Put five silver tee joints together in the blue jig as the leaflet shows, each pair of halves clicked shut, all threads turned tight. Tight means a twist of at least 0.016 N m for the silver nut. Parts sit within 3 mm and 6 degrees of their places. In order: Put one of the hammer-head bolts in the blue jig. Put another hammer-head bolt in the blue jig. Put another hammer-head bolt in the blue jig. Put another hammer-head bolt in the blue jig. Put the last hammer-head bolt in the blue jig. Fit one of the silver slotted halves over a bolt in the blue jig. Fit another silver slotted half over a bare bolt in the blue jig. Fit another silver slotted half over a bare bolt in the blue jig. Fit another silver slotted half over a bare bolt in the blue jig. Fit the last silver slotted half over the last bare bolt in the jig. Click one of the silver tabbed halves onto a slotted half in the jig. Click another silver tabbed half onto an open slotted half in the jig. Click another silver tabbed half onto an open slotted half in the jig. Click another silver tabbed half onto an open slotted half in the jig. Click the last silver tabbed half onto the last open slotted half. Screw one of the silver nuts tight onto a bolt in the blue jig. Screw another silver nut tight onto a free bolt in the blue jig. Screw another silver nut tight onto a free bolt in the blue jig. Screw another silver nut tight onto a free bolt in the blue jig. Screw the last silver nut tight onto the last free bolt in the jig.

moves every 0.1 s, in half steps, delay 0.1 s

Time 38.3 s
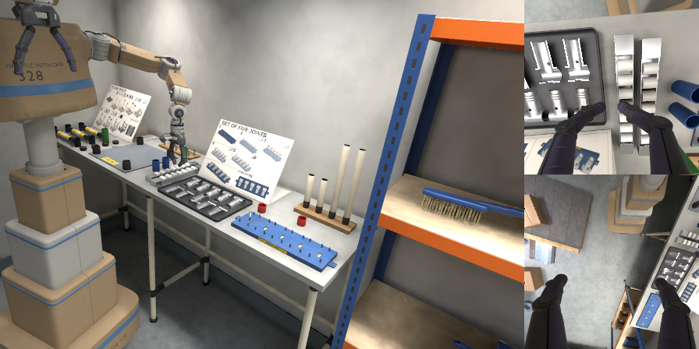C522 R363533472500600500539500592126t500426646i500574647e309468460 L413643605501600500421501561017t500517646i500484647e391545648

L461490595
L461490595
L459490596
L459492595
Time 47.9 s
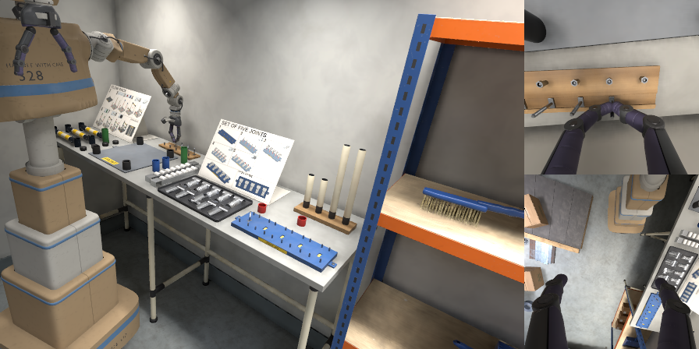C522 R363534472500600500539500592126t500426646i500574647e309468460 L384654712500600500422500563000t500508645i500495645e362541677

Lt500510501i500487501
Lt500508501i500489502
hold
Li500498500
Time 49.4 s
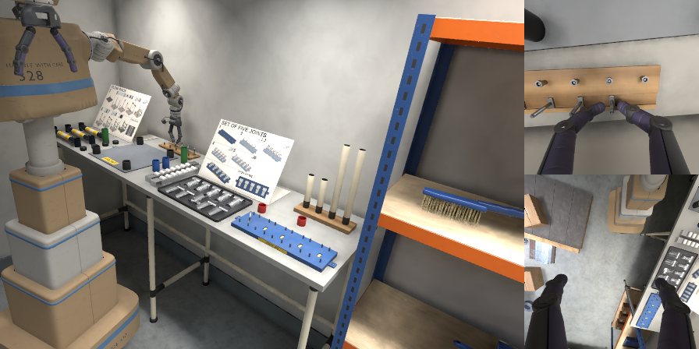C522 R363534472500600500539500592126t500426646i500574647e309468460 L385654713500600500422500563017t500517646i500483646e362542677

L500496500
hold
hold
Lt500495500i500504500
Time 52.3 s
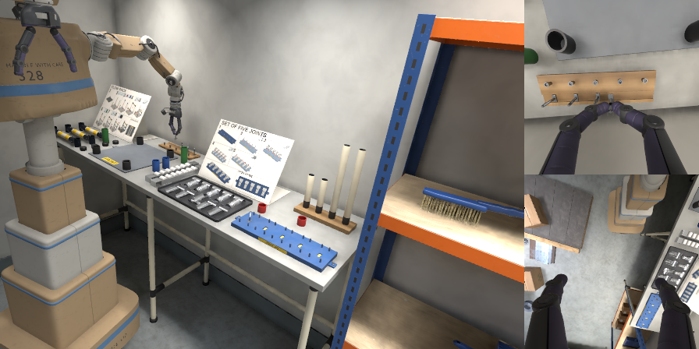C522 R363534472500600500539500592126t500426646i500574647e309468460 L387637702501600500422500563001t500508646i500490646e351527683

L518480397
L516486397
L516488397
L514486396500502500500
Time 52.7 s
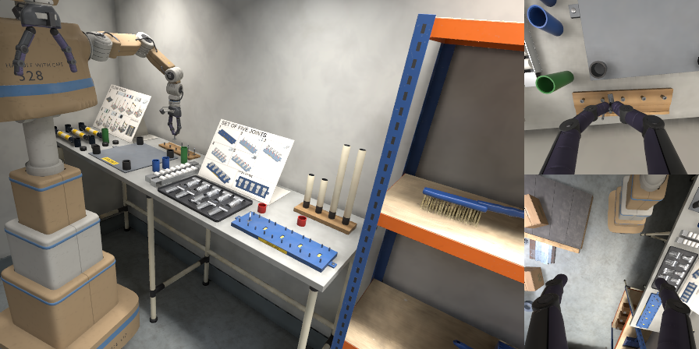C522 R363534472500600500539500592126t500426646i500574647e309468460 L391634679500600500422500562001t500508646i500490646e351527683

L516486397
L518490397
L523496401498502501500
L530500400
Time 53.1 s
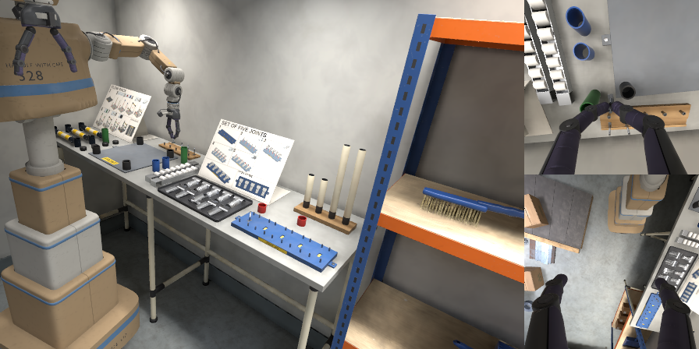C522 R363534472500600500539500592126t500426646i500574647e309468460 L396632657500600500423500563001t500508646i500490646e360531679

L534504401500502500500
L534506401500502500500
L536508402
L538508401
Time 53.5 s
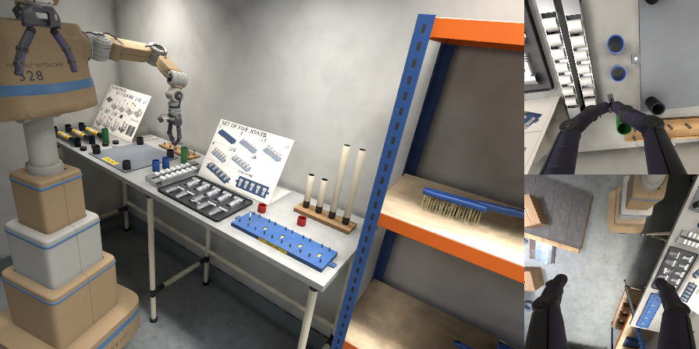C522 R363534472500600500539500592126t500426646i500574647e309468460 L404634636500600500424500564001t500508646i500490646e375538669

L539508405501502498500
L537508404
L537506402500502500500
L537504402
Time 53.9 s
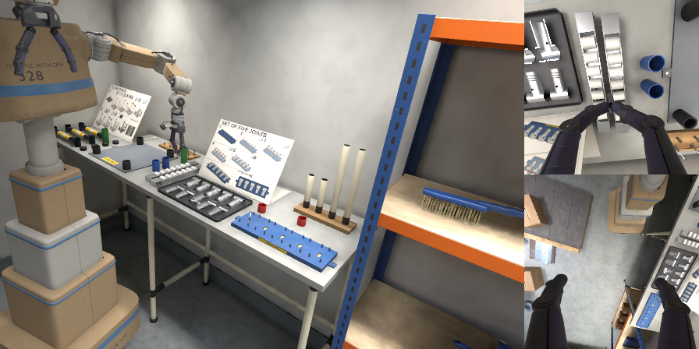C522 R363534472500600500539500592126t500426646i500574647e309468460 L412636615500600500424500565001t500508646i500490646e388544653

L537502404e548510408
L537498402501502498500
L534494408
L530494415e528490408
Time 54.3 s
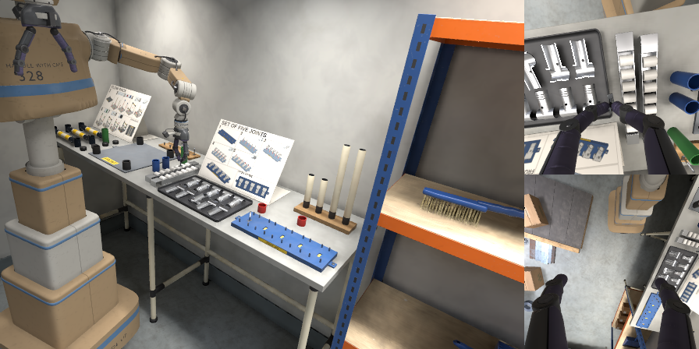C522 R363534472500600500539500592126t500426646i500574647e309468460 L421637594499600500425500566001t500508646i500490646e397546633

L525492426499502498500
L520490443
L511492461
L506492477
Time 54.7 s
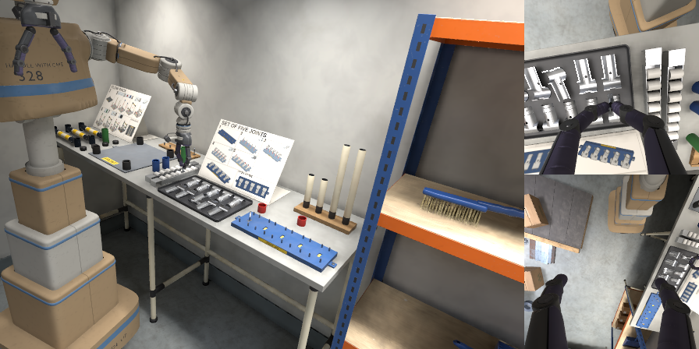C522 R363534472500600500539500592126t500426646i500574647e309468460 L427636580500600500426500567001t500508646i500490646e400544620

L501494490
hold
hold
hold
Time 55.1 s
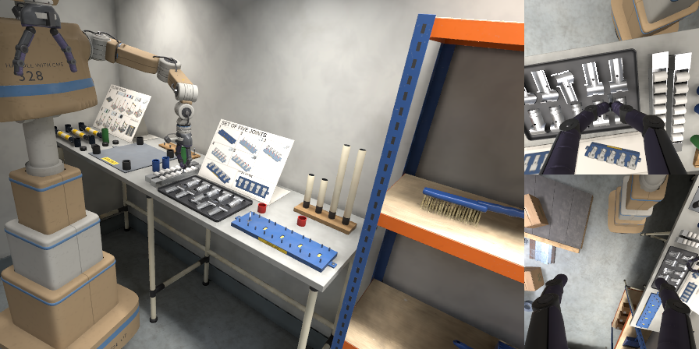C522 R363534472500600500539500592126t500426646i500574647e309468460 L427636578500600499426501567001t500508646i500490646e400544618

hold
L498498501
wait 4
B503499500
B507498500
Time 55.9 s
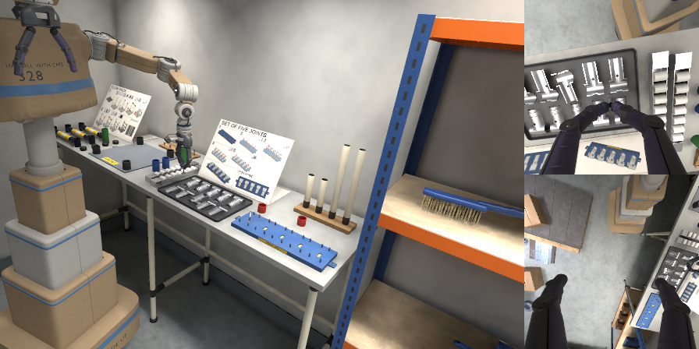C522 R363533472500600500539500592126t500426646i500574647e309468459 L428636578500600499426501567001t500508646i500490646e400544618

L498498499 B510498500
B514497500
B518496500
B522495500
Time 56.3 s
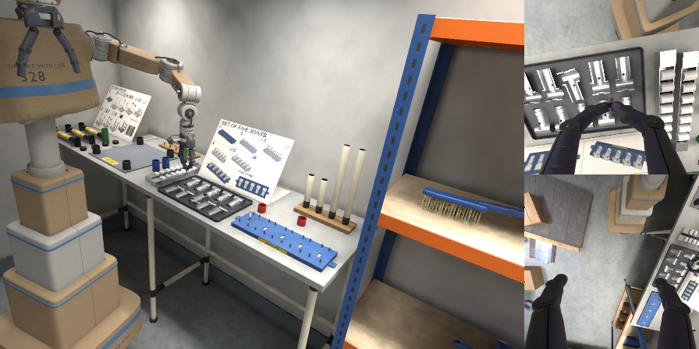C522 R368534468500600500539500592126t500426646i500574647e314468456 L433636574500600499426501567001t500508646i500490646e405544615

B525494500
B527494500
L496496499 B530493500
B533492500
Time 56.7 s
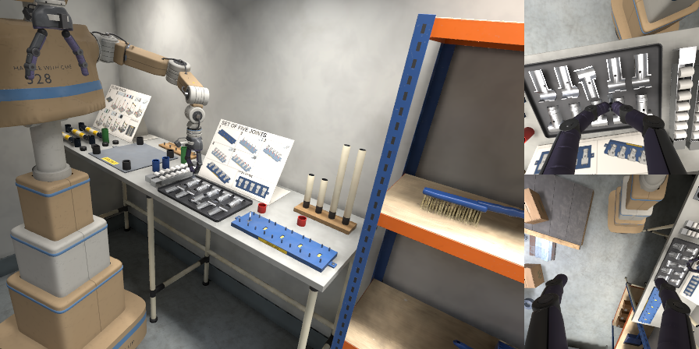C522 R378534461500600500539500592126t500426646i500574647e324468449 L442636567500600499426501567001t500508646i500490646e415544608

R496498499 B535492500
B537492500
B540491499
B541491499
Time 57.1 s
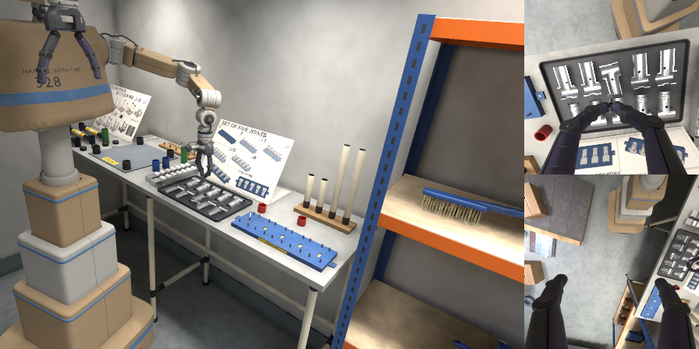C522 R391533452500600500539500592126t500426646i500574647e337468440 L456636558500600499426501567001t500508646i500490646e428544598

B542491500
B543490500
B544490500
B544490500
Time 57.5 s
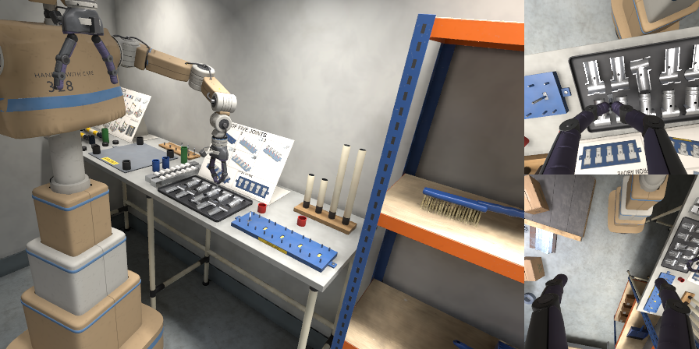C522 R407533441500600500539500592126t500426646i500574647e352468429 L471636547500600499426501567001t500508646i500490646e444544587

B544490500
B542490500
B542490500
L496496501500500500500 B543490500
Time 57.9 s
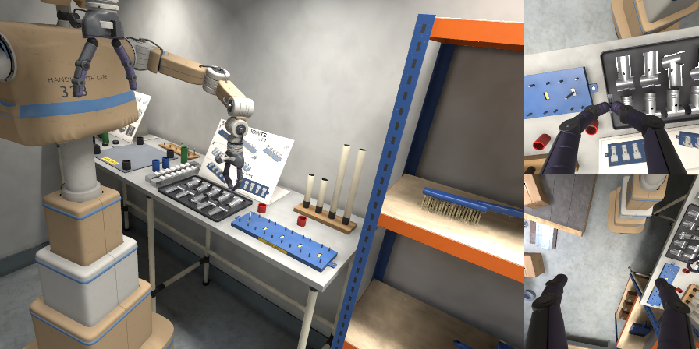C522 R422533429500600500539500592126t500426646i500574647e368468417 L487636535500600499426501567001t500508646i500490646e460544576

B540491500
B539491500
L496496501 B537492500
B534492500
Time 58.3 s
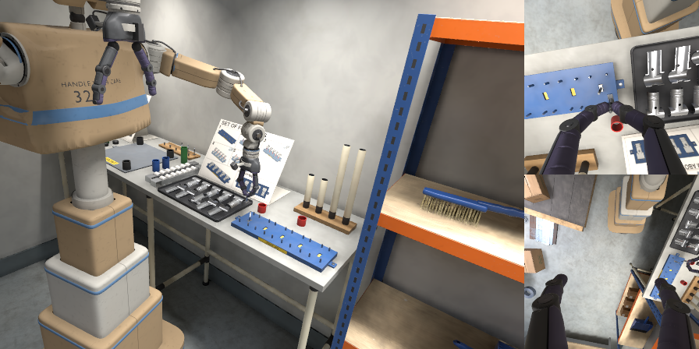C522 R437534419500600500539500592126t500426646i500574647e382468407 L501636525500600500426500567001t500508646i500490646e474544566

B532492499
B530493499
B527494500
B524495500
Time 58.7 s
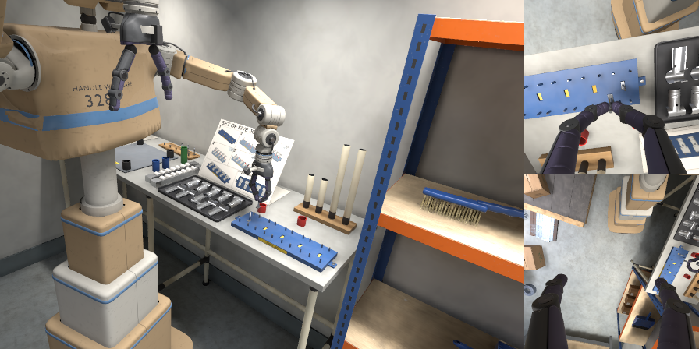C522 R447533411500600500539500592126t500426646i500574647e393468399 L512636517500600500426500567001t500508646i500490646e485544558

B520496500
B517496500
B513497500
B510498500
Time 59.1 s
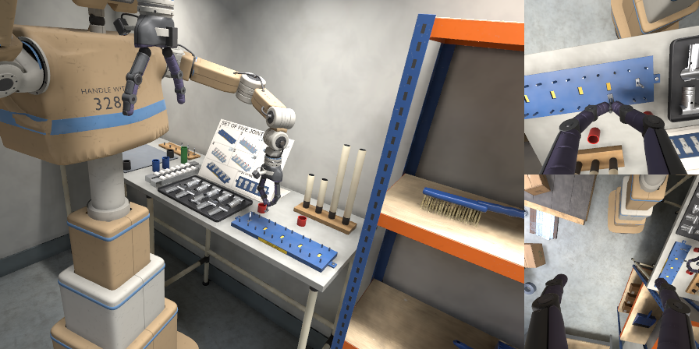C522 R454533407500600500539500592126t500426646i500574647e399468395 L518636513500600500426500567001t500508646i500490646e491544553

B506498500
hold
hold
hold
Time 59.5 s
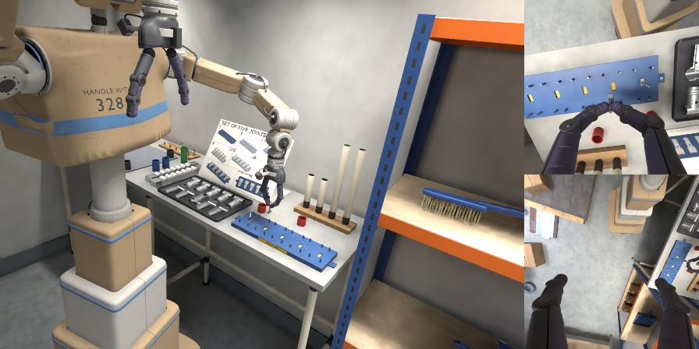C522 R455533406500600500539500592126t500426646i500574647e400468394 L519636511500600500426500567001t500508646i500490646e492544552

hold
hold
hold
hold
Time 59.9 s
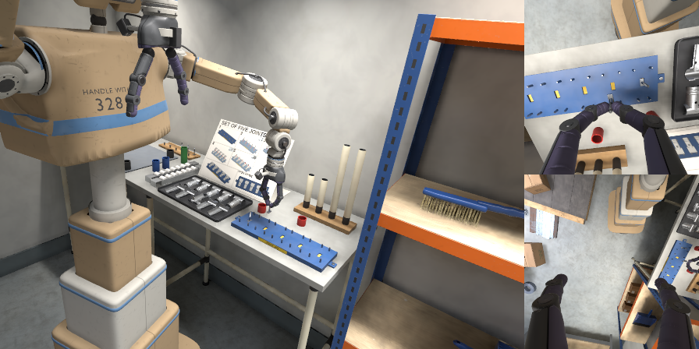C522 R455534406500600500539500592126t500426646i500574647e400468394 L520636512500600500426500567001t500508646i500490646e492544552

hold
L494506500
L492516500
L492526500
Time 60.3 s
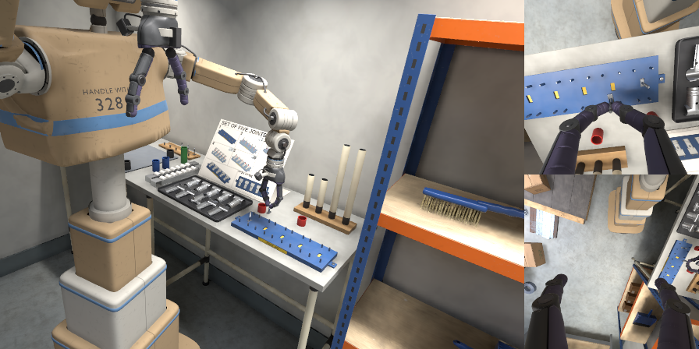C522 R455533406500600500539500592126t500426646i500574647e400468394 L519638512500600499426500567001t500508646i500490646e492545552

L492534500
L492540500
L494540500
L496534501
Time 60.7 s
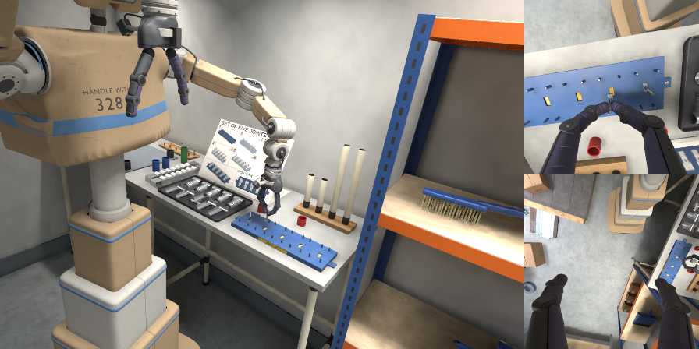C522 R455533406500600500539500592126t500426646i500574647e400468394 L518647512500600500426500567001t500508646i500490646e491550549

L496524499501498498500
L496516499
L498508499
hold
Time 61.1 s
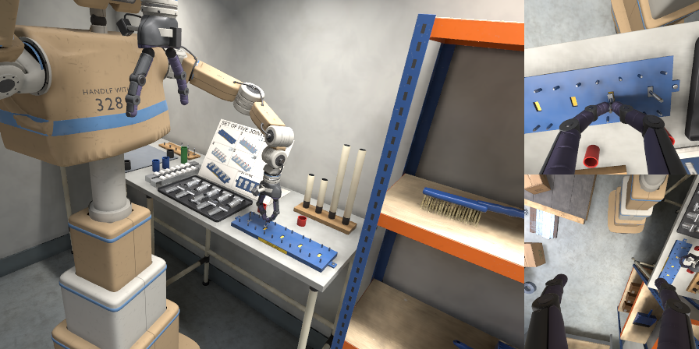C522 R455533406500600500539500592126t500426646i500574647e400468394 L518651512500600500425500566001t500508646i500490646e490553548

hold
L496496501
hold
L496496501500502500500
L496498501500508500500
L498498501500512500500
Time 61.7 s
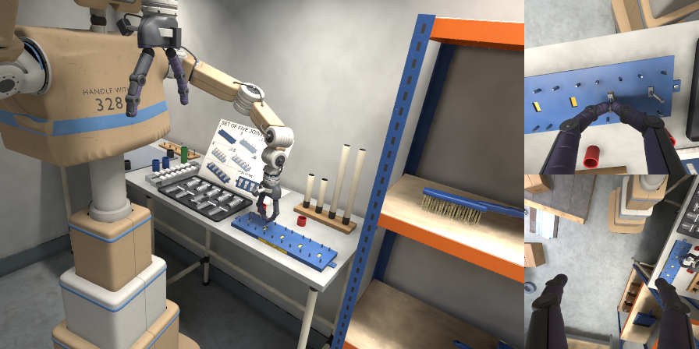C522 R455533406500600500539500592126t500426646i500574647e400468394 L518652512500600500426500567001t500508646i500490646e490553548

L498500501
L496502501500504500500
L496502499
L496502499500500500500
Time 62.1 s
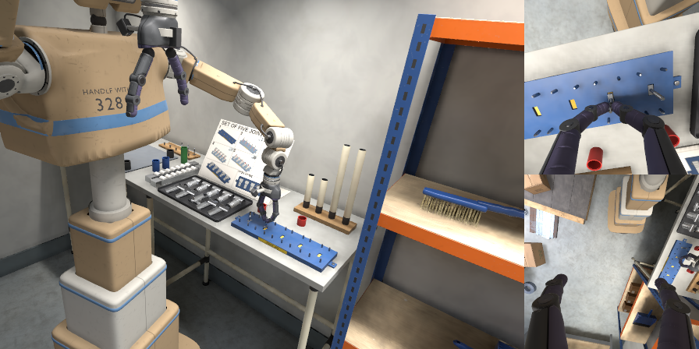C522 R455533406500600500539500592126t500426646i500574647e400468394 L518652512500600500430500571001t500508646i500490646e490553547

L496504501
L496504501
hold
hold
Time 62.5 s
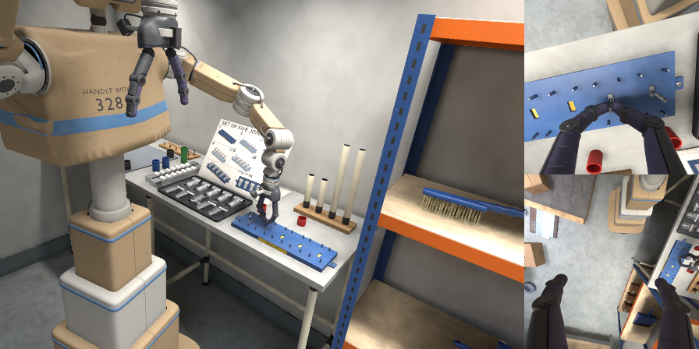C522 R455533406500600500539500592126t500426646i500574647e400468394 L518654512500600500430500571001t500508646i500490646e489554547

hold
hold
L498496499
hold
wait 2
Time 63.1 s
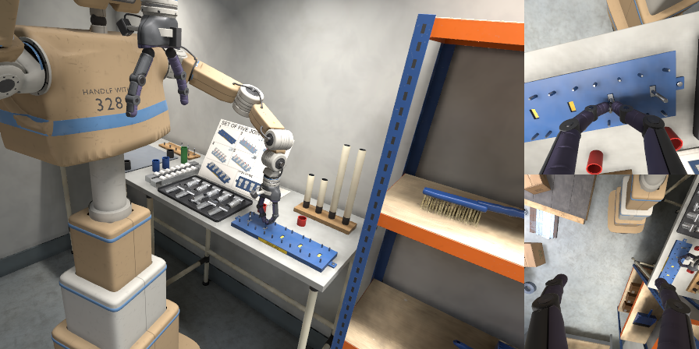C522 R455533406500600500539500592126t500426646i500574647e400468394 L518654512500600500430500571001t500508646i500490646e489554547

Lt500496498i500505498
Lt500499500i500501500
Lt500502500i500498500
Lt500504500i500496500
Lt500508500i500494500
Lt500508500i500494500
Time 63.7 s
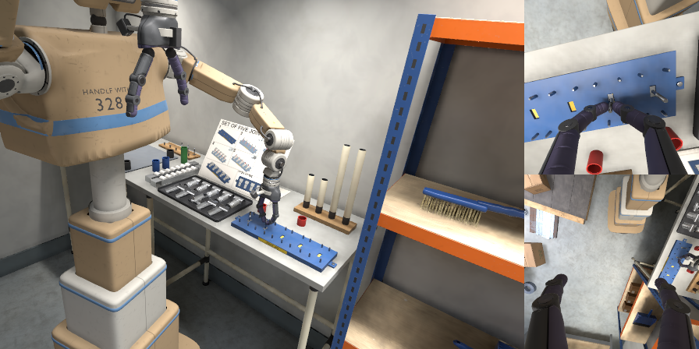C522 R455533406500600500539500592126t500426646i500574647e400468394 L518654512500600500430500571007t500511646i500487646e489554547

Lt500505500i500497500
hold
L498494499
L498490499
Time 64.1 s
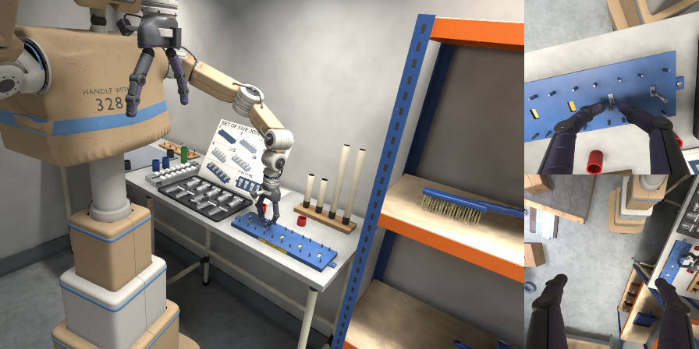C522 R455533406500600500539500592126t500426646i500574647e400468394 L518654512500600500430500571017t500517646i500483646e489554547

L496482501
L496470501
L496460499
L498452499
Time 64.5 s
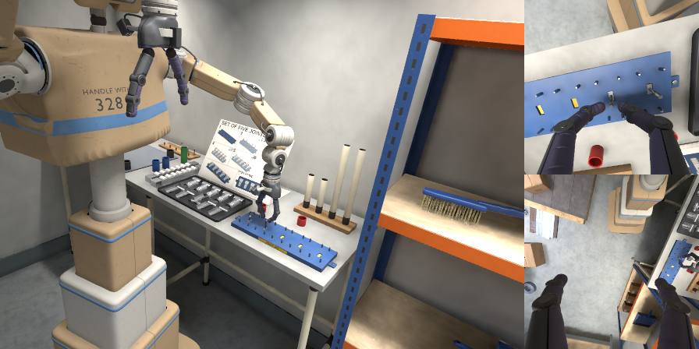C522 R455533406500600500539500592126t500426646i500574647e400468394 L518648512500600500430500571017t500517646i500483646e490551549

L498456501
L498464501
L496478501
L496488499
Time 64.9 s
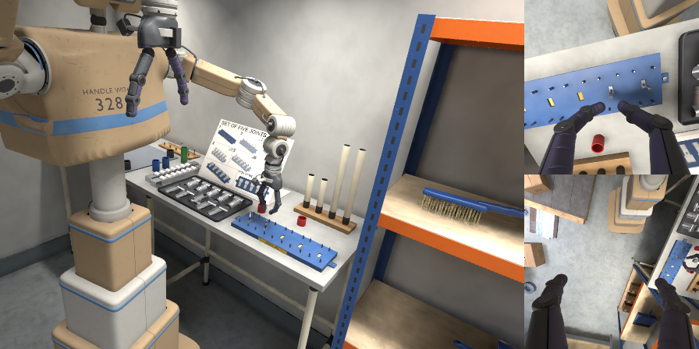C522 R455533406500600500539500592126t500426646i500574647e400468394 L518641512500600500430500571017t500517646i500483646e491548551

hold
hold
hold
B498501500
B491502501
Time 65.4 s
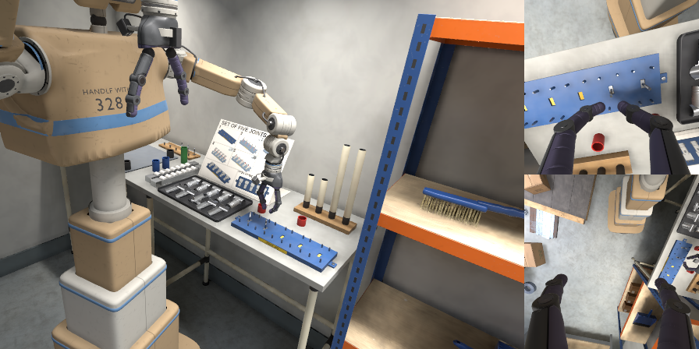C522 R455533406500600500539500592126t500426646i500574647e400468394 L518641512500600500430500571017t500517646i500483646e491548552

B481505502
B471508503
B462510504
B454512504
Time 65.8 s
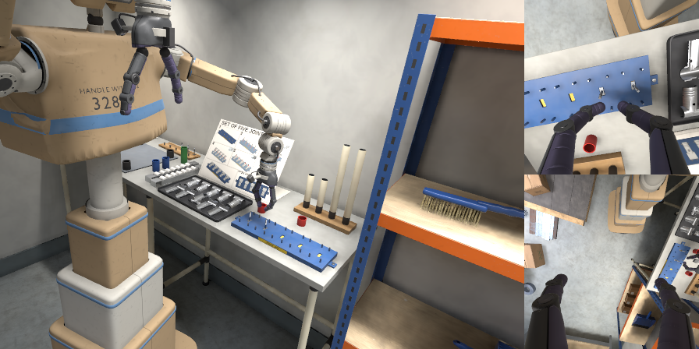C522 R447533412500600500538500592126t500426646i500574647e390468401 L510641518500600500429500571017t500517646i500483646e481547561

B446514505
B441516506
B437517506
B435517506
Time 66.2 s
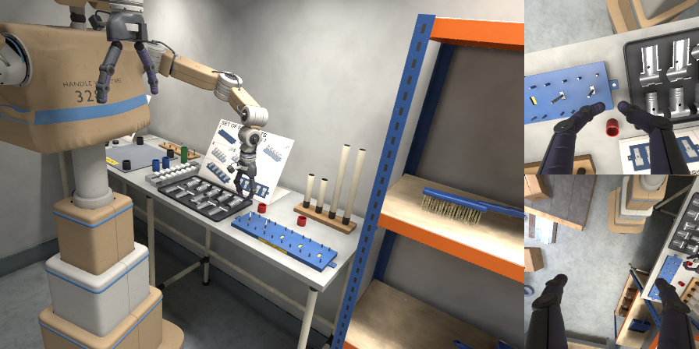C522 R429533428500600500537500593126t500426646i500574647e372468417 L490641536500600500428500570017t500517646i500483646e459548578

B435517506
B436517506
B436517506
B442515506
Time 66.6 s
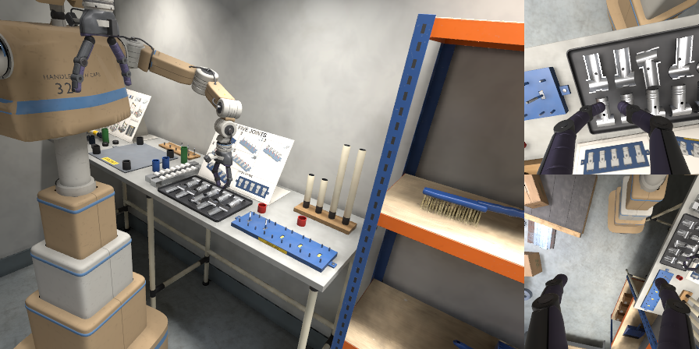C522 R407534447500600500535500594126t500426646i500574647e351468435 L466641555500600500427500568017t500517646i500483646e435548596

B449514505
B456512504
B464510504
B474507503
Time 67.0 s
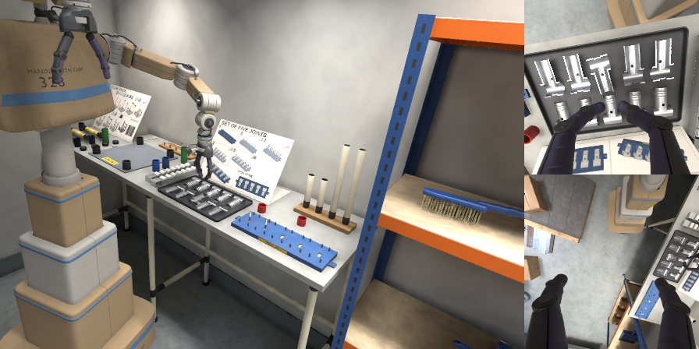C522 R390533461500600500534500594126t500426646i500574647e336468447 L447641570500600500426500567017t500517646i500483646e417548608

B484504502
hold
hold
hold
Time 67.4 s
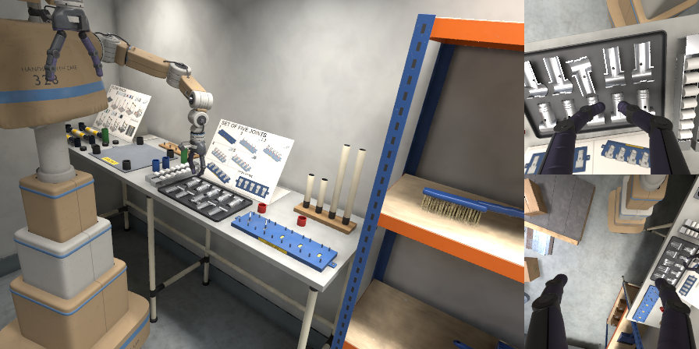C522 R386534464500600500533500594126t500426646i500574647e333468449 L442641574500600500426500567017t500517646i500483646e413548611

hold
hold
hold
hold
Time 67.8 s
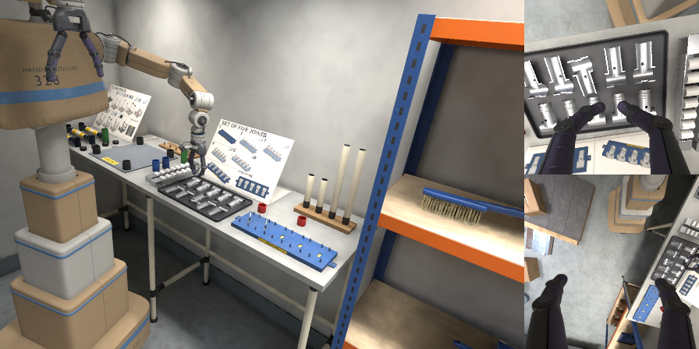C522 R386533464500600500533500594126t500426646i500574647e332468449 L442641574500600500426500567017t500517646i500483646e413548612

hold
hold
hold
L488494522
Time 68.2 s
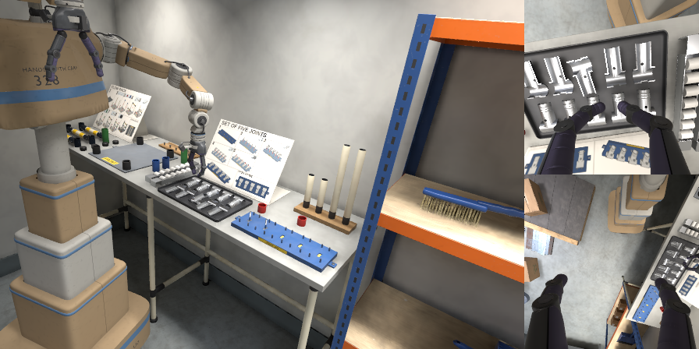C522 R386534464500600500533500594126t500426646i500574647e332468449 L443641573500600500426500567017t500517646i500483646e413548611

L479494546500498500500
L471494569
L465492582500498500500
L462488591500498500500
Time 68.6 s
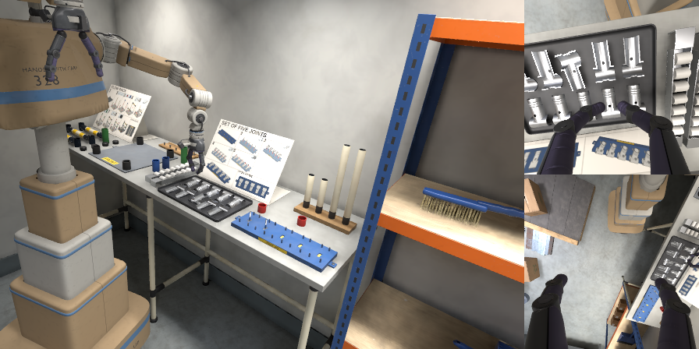C522 R386533464500600500533500594126t500426646i500574647e332468449 L438640584500600500425500566017t500517646i500483646e410547626

L460486599
L460484601499498502500
L458484600
L458484598
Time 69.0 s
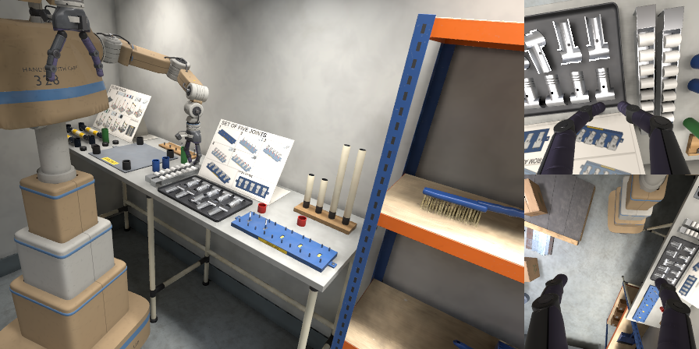C522 R386533464500600500533500594126t500426646i500574647e332468449 L430638606500600500424500565017t500517646i500483646e400543646

L460482599
L461484597
L460486601
L460488601500498500500
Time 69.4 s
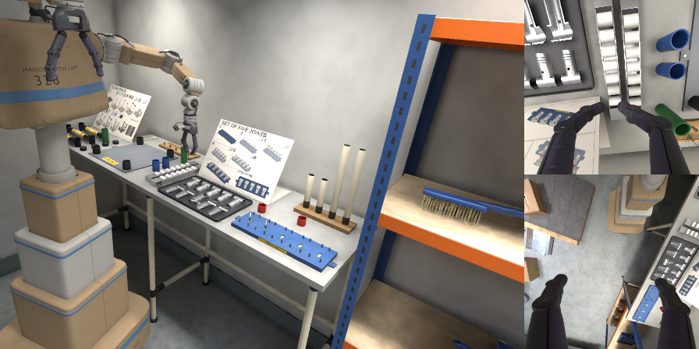C522 R386533464500600500533500594126t500426646i500574647e332468449 L422635628500600500424500565017t500517646i500483646e386537661

L458490598
L458492598
L460496599
L462500599
